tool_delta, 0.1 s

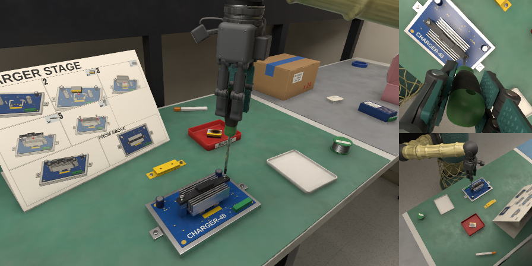R 70 196 443, -1 100 -1, 45 1 89, 31. Base. Camera 440, 1 51 86, 100 -3 0

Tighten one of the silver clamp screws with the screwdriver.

R500501503500500500491 B500500500
